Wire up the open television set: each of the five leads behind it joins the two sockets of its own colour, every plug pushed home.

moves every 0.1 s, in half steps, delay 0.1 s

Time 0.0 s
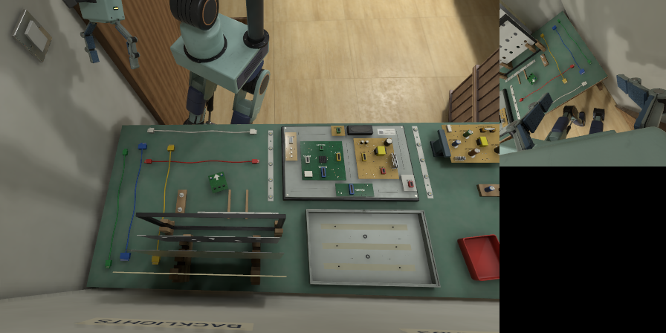C569 R388653394491581443405511531138e465551461

hold
B499500504
B496501515
B491502529
B487503543
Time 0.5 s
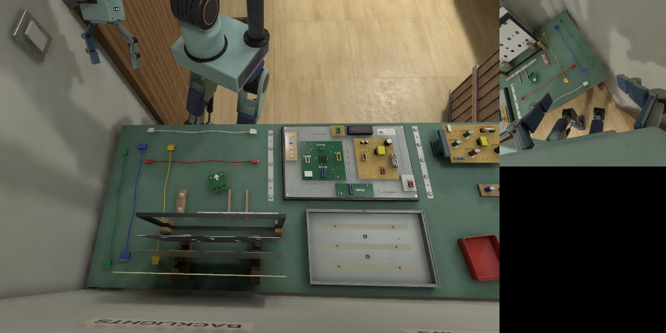C569 R391653392493581442404511527138e465551463

B484504555
B481504565
B479505570
B478505573
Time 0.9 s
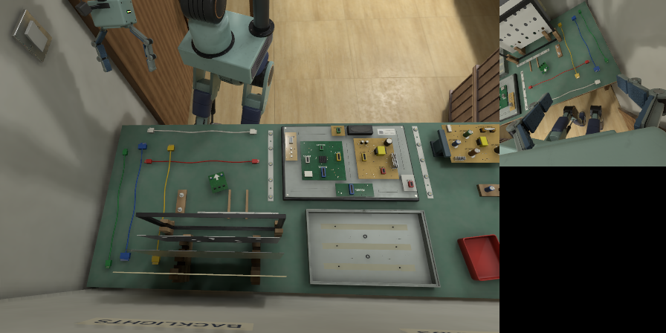C569 R405653387504581442401511509138e465551469

B478504574
B479504570
B482504563
B484504554
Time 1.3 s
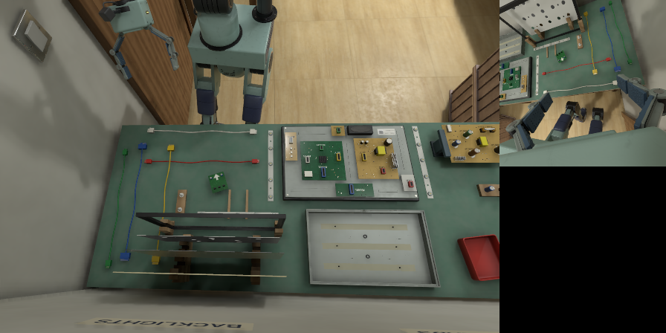C569 R422653384516581444401511488138e463551477

B487503544
B491502530
B496501515
hold
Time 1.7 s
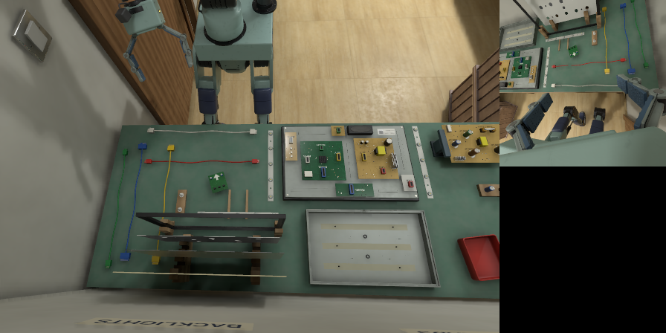C569 R430653383521581446403511478138e462551481

hold
R498498496500500503460 B500500500
R488488474499498510460
R475476445499498520460
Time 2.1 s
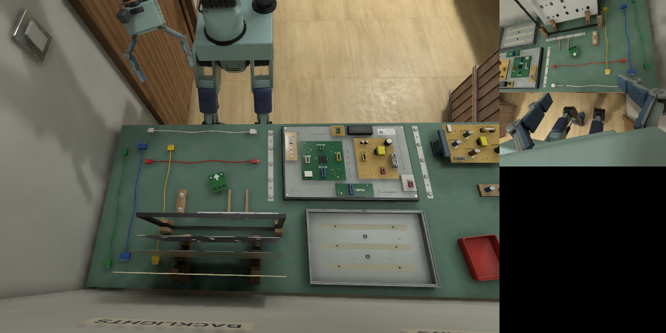C569 R429651381519582446403507478131e462550479

R465474421501496527460
R459476408502496528460
R459482403502496525460
R456486400502498523460
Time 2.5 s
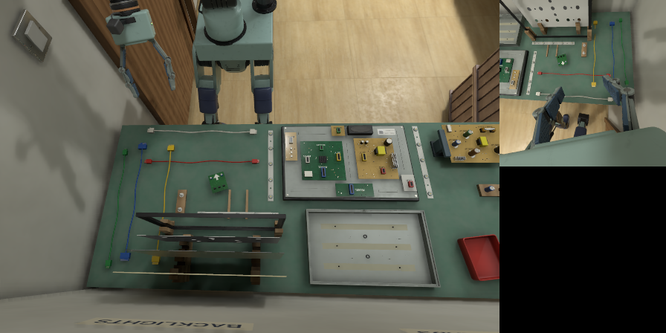C569 R421646362504585448404489475076e462545463

R456494397502498520460
R456500397499500517468
R453504398497500516500
R453508400497500513500
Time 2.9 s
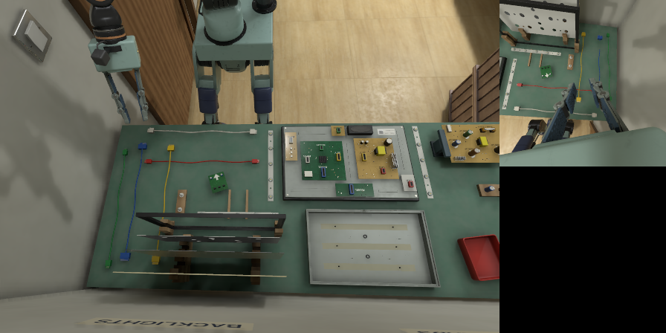C569 R412646340494586449406477473030e464543436

R453514400495502509500
R455518402494502508500
R455520402492502506500
R453524400491504505500e490542400
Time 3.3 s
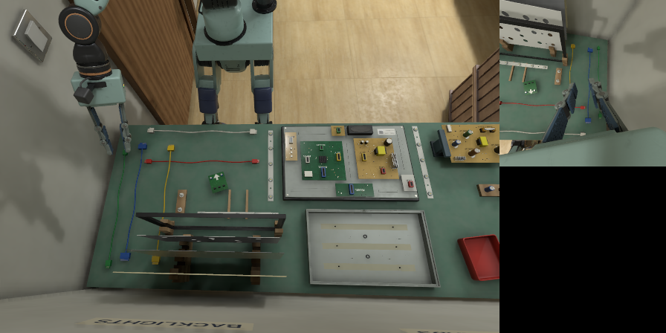C569 R403649319489584447408471474030e465549411

R453530400490504502500
R458534404489504501500
R456540406486506498500
R457542409487506497500
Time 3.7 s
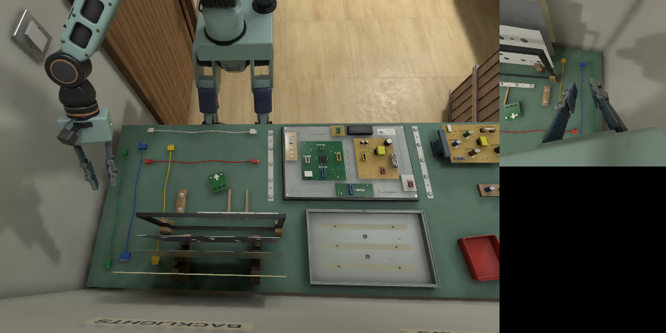C569 R394657297487580441407470479030e460561391

R458548410485506496500
R460554411484508491500
R460558417483510489500
R460564420482510487500
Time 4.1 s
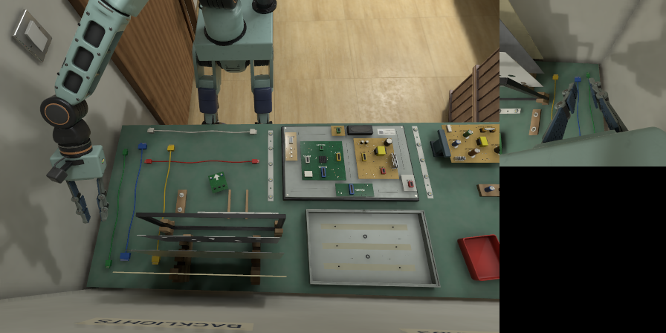C569 R386668278489575435404474486030e450575378

R462572424483512486500
R465578429482516485500
R470582436481516482500e450592466
R471586444481518479500
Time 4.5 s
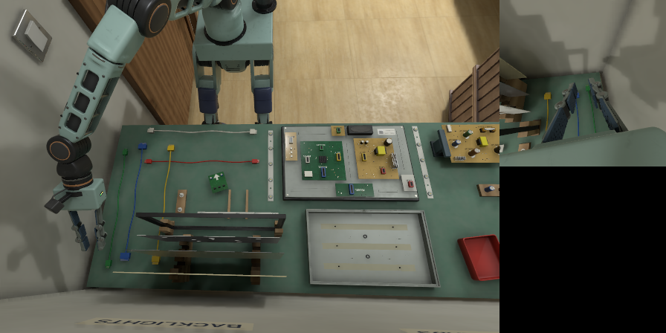C569 R380685262492568427401485498030e439594369

R473588454484518479500
R480582465486516483500
R487560478491510489500
R492538491495506493500
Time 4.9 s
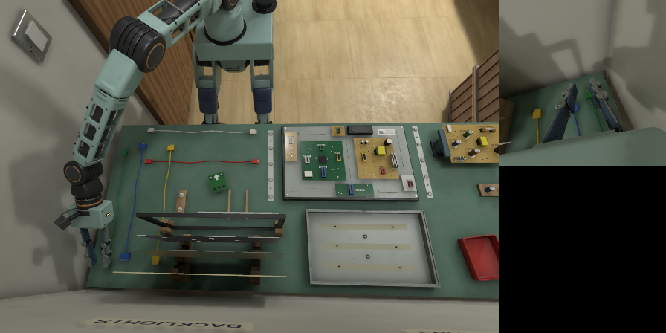C569 R376702254493562422400499508030e430612366

R494518498497504497500
R497510500
hold
hold
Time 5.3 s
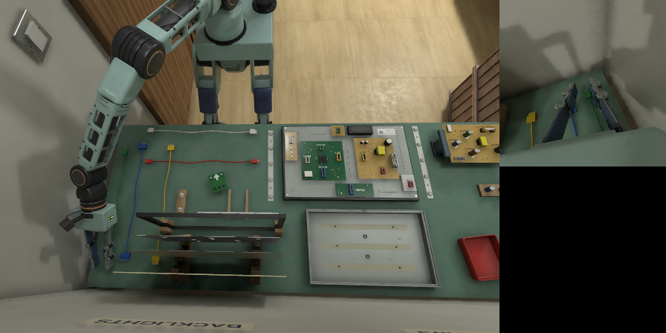C569 R376705254492562422401500510030e429615365

hold
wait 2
R497512503504496498495
R495524506508494499500
R494530508507494501500
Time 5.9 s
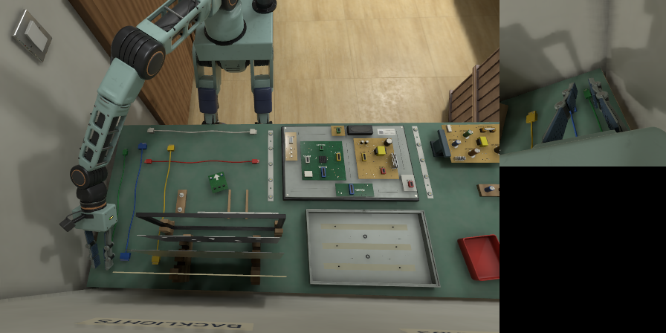C569 R376706254494563423400500508026e429617365

R497524503503496500500
R497518503
R500512500
R500506500
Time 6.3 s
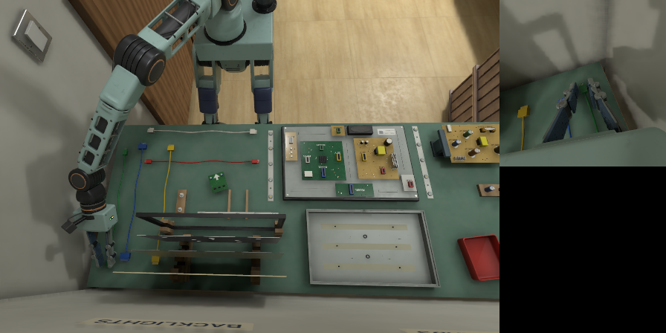C569 R375711255495565424400500506025e428621365

hold
R500498500500500500483
hold
R500500500
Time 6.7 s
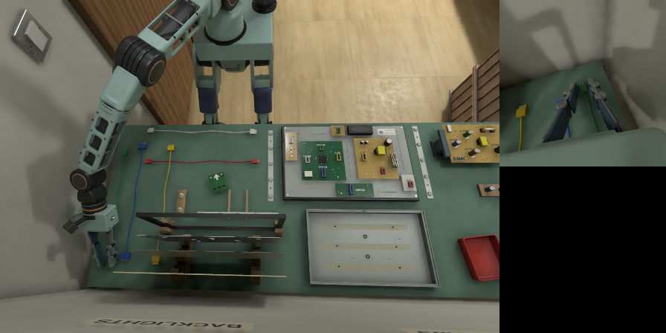C569 R375712255495565424400500506022e428621365

hold
hold
hold
hold
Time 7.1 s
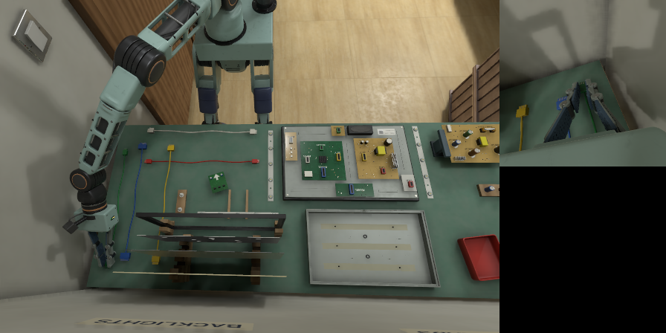C569 R375712255495565424400500506015e428621365

hold
R500480503
R501456508
R500432521e515434507
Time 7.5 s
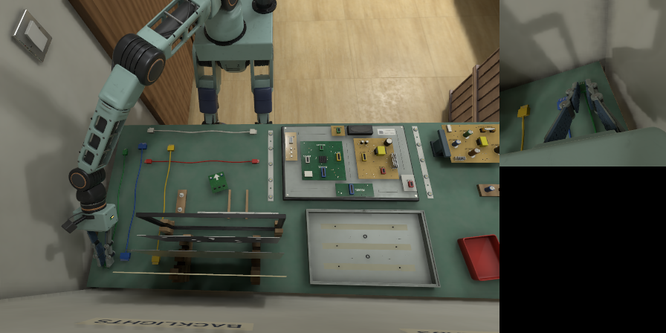C569 R375707256495565424400500506015e428617366

R502420535e522418511
R500410547e520406522
R499406551
R498404556
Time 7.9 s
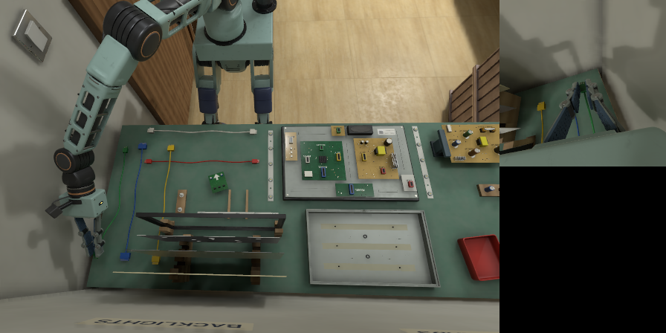C569 R375688265495565424400500507015e432597370

R501406555503498500500
R501406555
R499404554
R499406554
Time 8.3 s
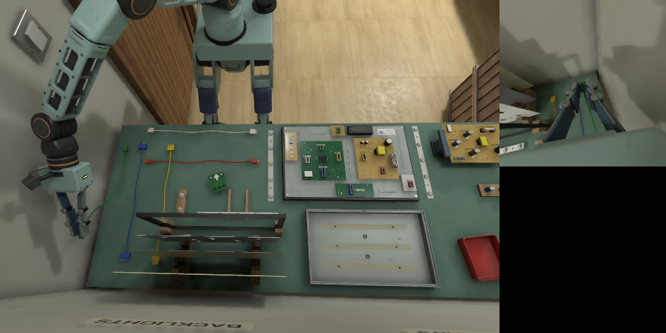C569 R374668277495565424400499506015e437580379

R499404554
R499402554
R499402554
R499406554e528454544
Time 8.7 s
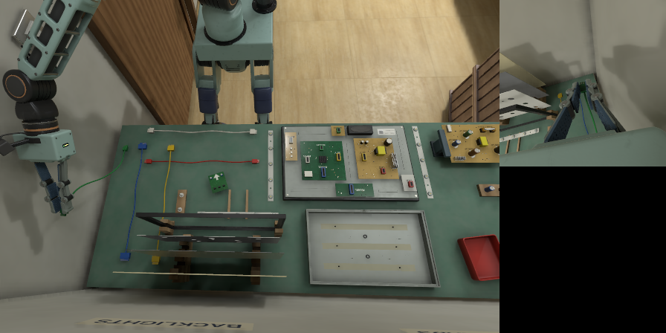C569 R374647289495565424400500506015e442566391

R497406553
R497404553
R499404554
R502406551500498500500
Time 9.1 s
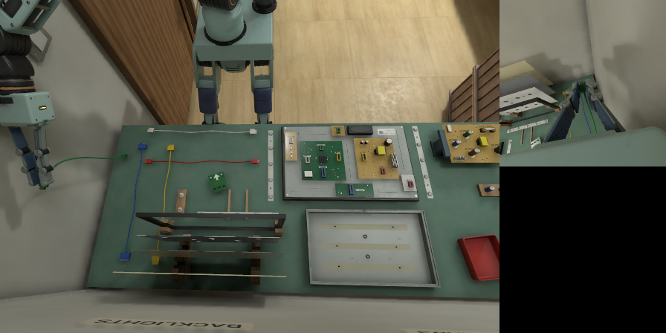C569 R374627301495566425400500506015e447557401

R504412542502496501500
R512430523506488505500
R522448505511482509500
R536468486515476513500
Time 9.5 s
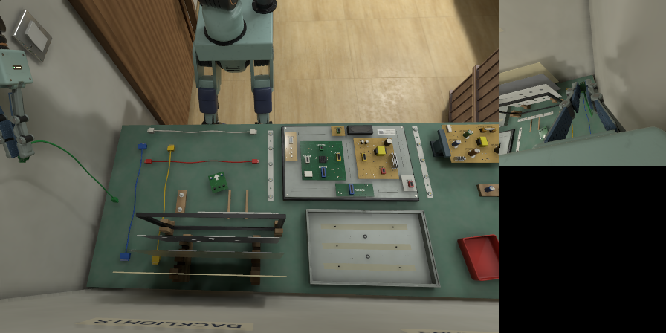C569 R376611307498569427400496499015e450553407

R548480477517472514500
R559486479517470517500
R566488487517472517500
R575488495517472517500
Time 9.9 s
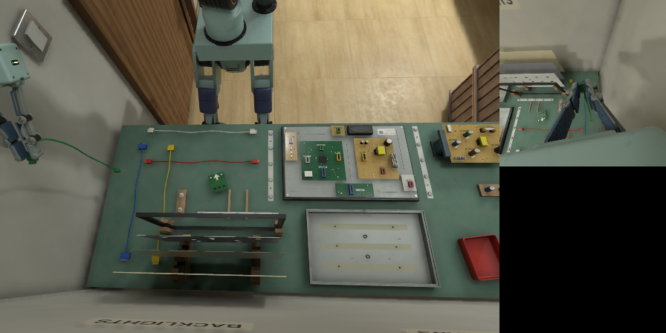C569 R388608303503578437404485477015e453554405

R582492501518470515500
R591494506518468515500
R593494513518470515500
R597496519518470515500
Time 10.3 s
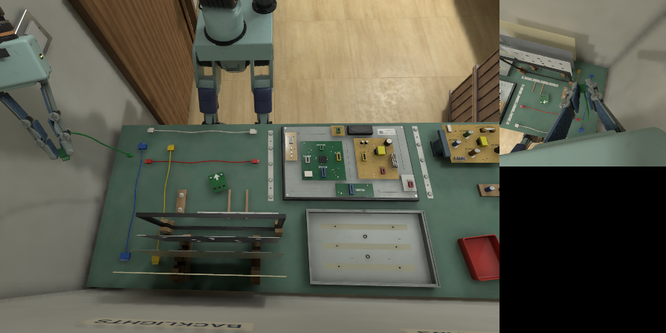C569 R407606305505586449414478454015e460551408

R600500524518470515500
R606502529518470515500
R607502535518472515500
R601504538518472515500
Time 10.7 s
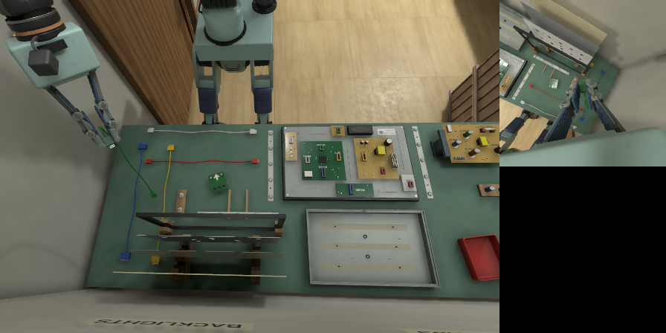C569 R429606311504592461429475434015e467548415

R603508539520472514500
R603510545520472514500
R595510543517474514500
R556506529511482509500
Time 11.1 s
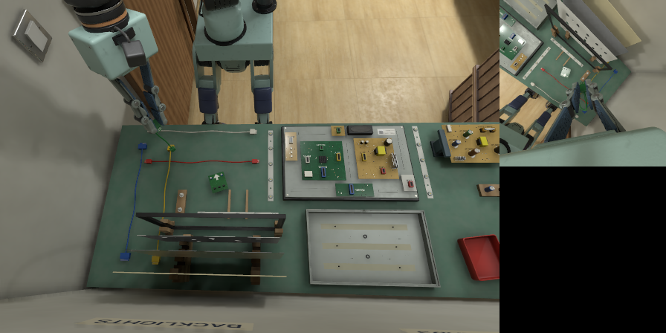C569 R450608320499597474446478419015e471546423

R521502510
hold
hold
hold
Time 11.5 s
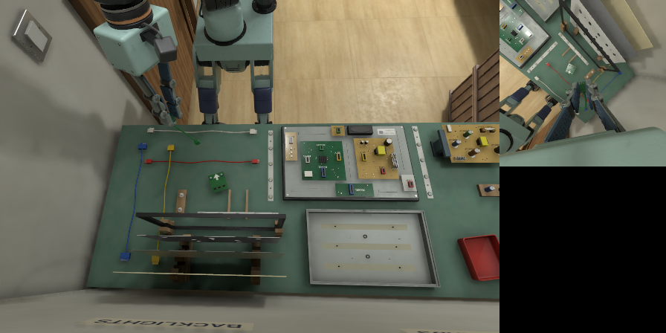C569 R453608321499597476449479417015e471545424

hold
hold
hold
R540506523508488506500
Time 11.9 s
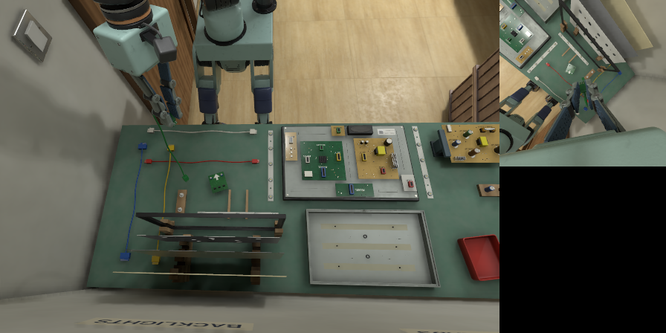C569 R453608321499597476449479417015e471545424

R579514546515476513500
R597516558517472517500
R590518560517472517500
R585522564520472517500
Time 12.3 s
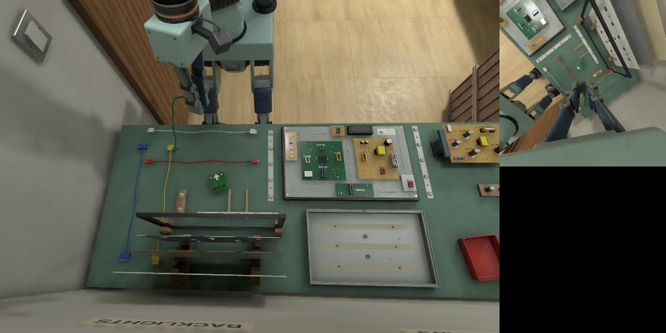C569 R471612332491599486468484407015e473544430

R581524565521472515500
R577528567520470517500
R568532565518472515500
R560542556515476513500
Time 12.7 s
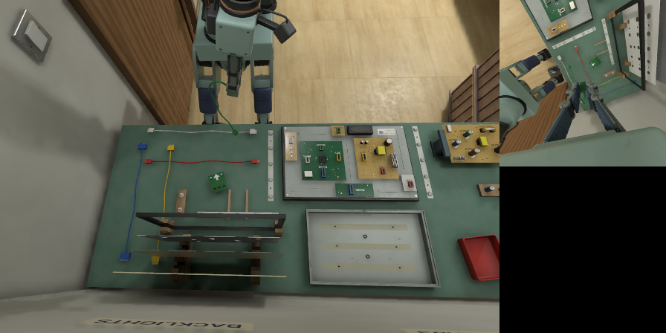C569 R488617346481598496490494401015e475544432

R556552542512484507500
R558558525508492506500
R567560514503496505500
R578550513502498507500
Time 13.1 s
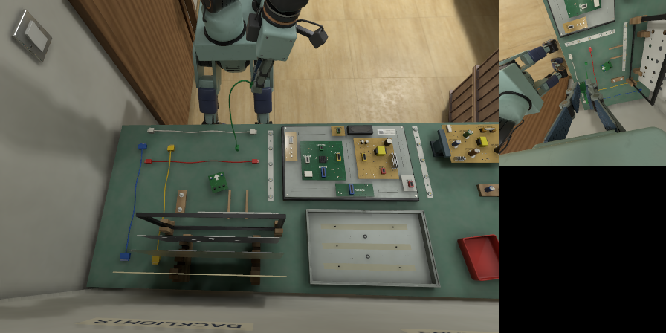C569 R501629352475597500498500400015e480545429

R588540519499500510500
R594534522500500513500e560516475
R593536520500500513500
R591542516500500513500
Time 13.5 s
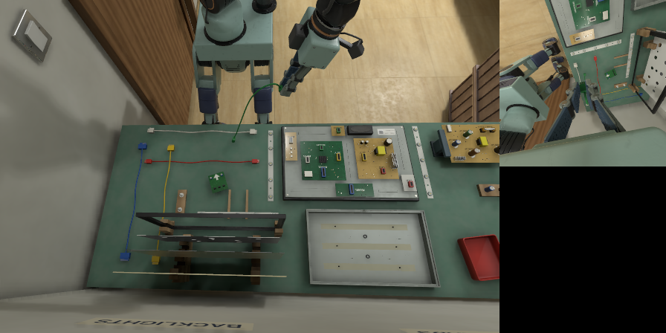C569 R520638356466594500498500400015e492549423

R592548512500500513500
R589554509501500511500
R586558510501500511500
R580562510501500511500
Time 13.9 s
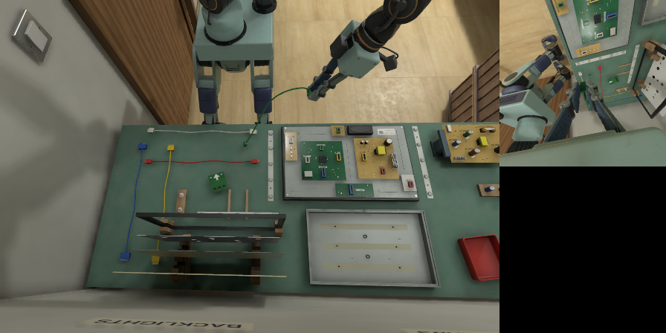C569 R540649359457590501498500400015e510558415

R578566510500500513500
R573572509500500513500
R570576507501500511500
R566582506501500511500
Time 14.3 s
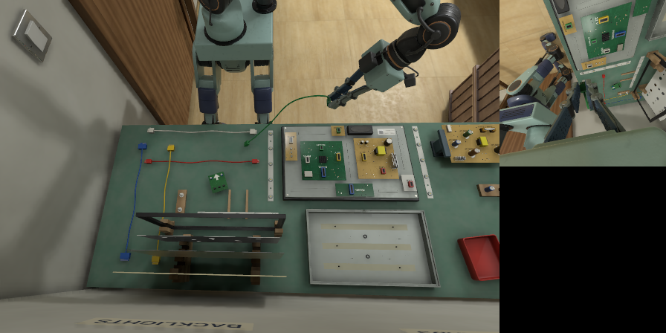C569 R556664361448585501498500400015e527574409

R560582506498500512500
R556586508498498512500
R550586506499498510500
R537582502501500508500
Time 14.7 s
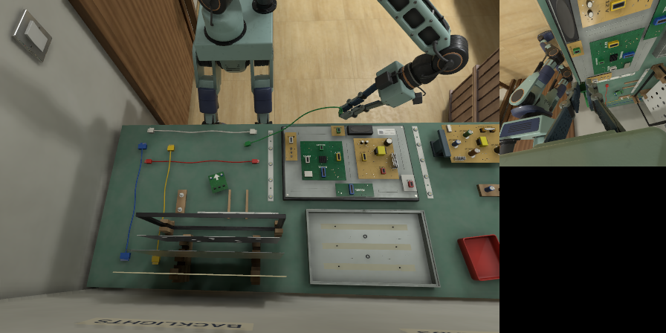C569 R569683362440580501498500400015e542595406

R524574502500500506500
R513550500
R504530501
R500514500
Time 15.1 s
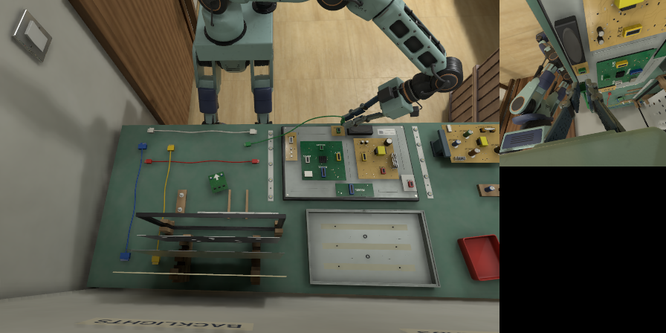C569 R572694363438578501498500400015e546607405

R500508500
hold
hold
hold
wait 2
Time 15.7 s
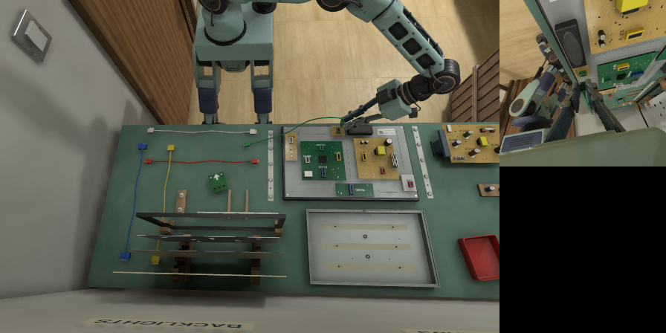C569 R572695363438579501499500400015e546608405

R498510496496504502500
R496518492490506502500
R498524493489506504500
R498522496489504504500
R500518497493504502500
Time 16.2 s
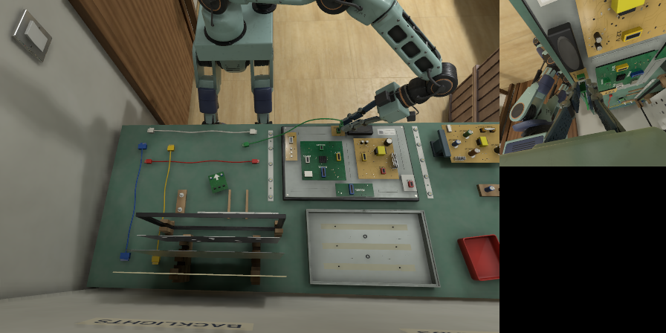C569 R572699361437577499495494400015e548611405

R500510500
R494506500
R493504502
R496506505
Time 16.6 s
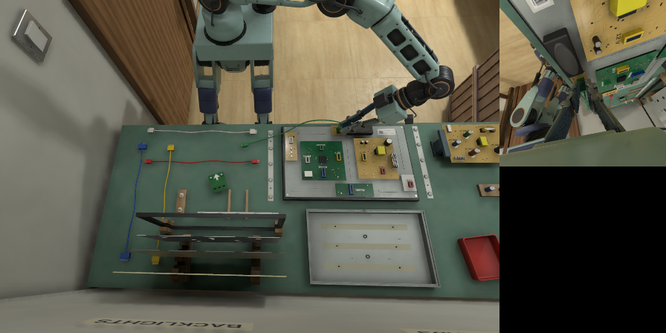C569 R571701361436577498493491401015e548611406

R500508506504500501500
R500512503511500499500
R495514496517500499500
R497514495513500497500
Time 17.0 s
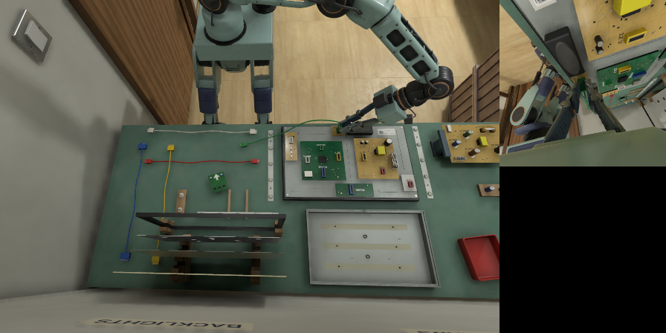C569 R572701361436577501494496400015e547614403

hold
hold
R497516500
hold
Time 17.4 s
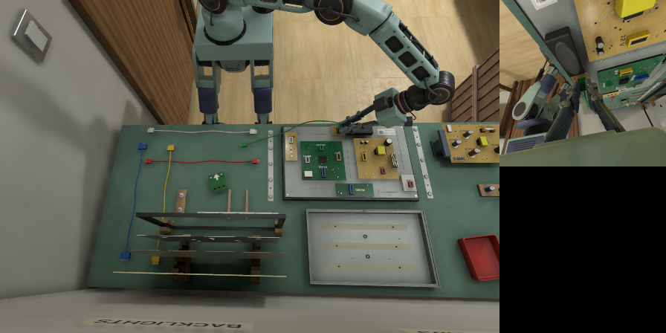C569 R572701361436577504494499400015e547615402

R496518499
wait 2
R497502500
R500488500
R500476500
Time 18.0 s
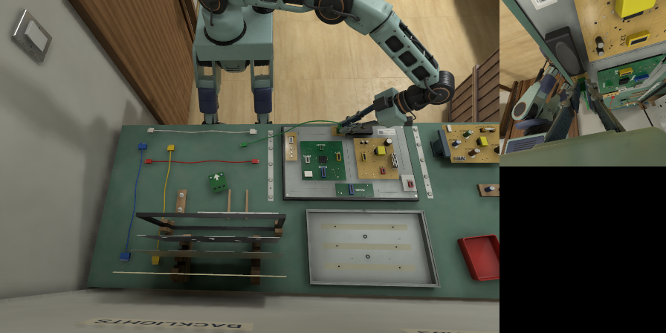C569 R571700361437577504494500400015e547614403

R500474500
R500484500
R500494500
hold
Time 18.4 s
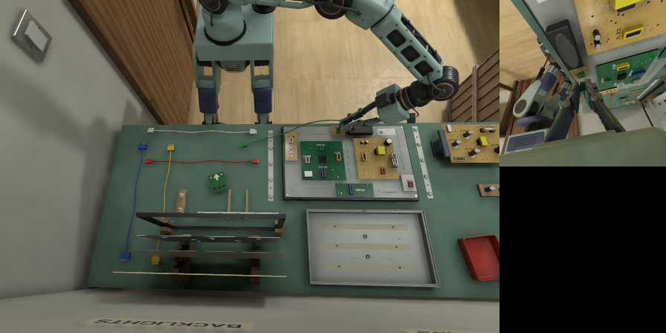C569 R571697361437578504494500400015e546611403

hold
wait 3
R500508500496500502500
R502514501491500505500
R502520501488500505500
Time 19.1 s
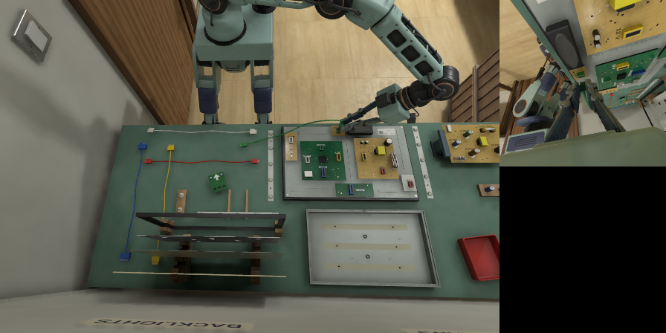C569 R571698361436577502494498400015e547613404

R500518500489500504500
R498514499
R500510500
R497508500
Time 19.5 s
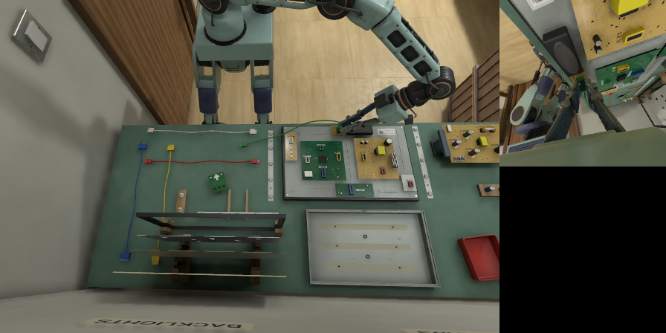C569 R572701361434575498494492401015e549614405

R493506502
R495508503503500500500
R498510506504500501500
R497514503510502501500
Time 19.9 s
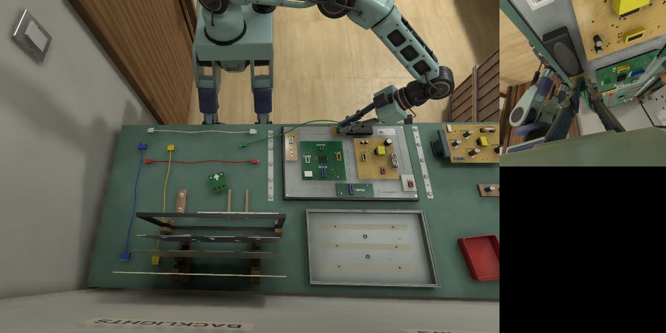C569 R571701361435576498494492401015e549614405

R496518499517502499500
R495516496
hold
hold
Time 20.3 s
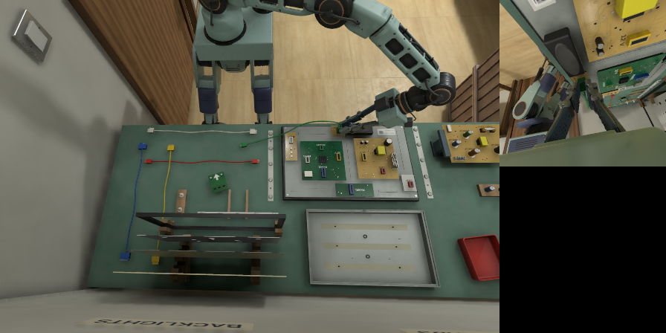C569 R572701361434575504493499400015e548618402

R497502500
R500488500
R500478500
R500476500
